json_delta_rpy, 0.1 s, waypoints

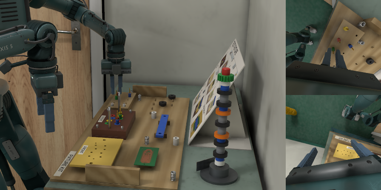R 301 -278 177, -1 0 -100, -50 87 1, 110. L 359 314 66, 0 0 -100, 97 25 0, 16. Base. Camera 669 -1205 557, -13 94 -31, 99 14 1

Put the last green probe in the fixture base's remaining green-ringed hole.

{"right": {"position": {"x": -0.1, "y": -0.2, "z": 0.0}, "rotation": {"roll": 0.2, "pitch": -0.5, "yaw": 0.2}}, "left": {"position": {"x": -0.4, "y": -0.3, "z": -4.1}, "rotation": {"roll": 0.0, "pitch": 0.2, "yaw": 0.1}}, "base": {"forward": -0.2, "left": 0.3, "turn_left": 0.0}}
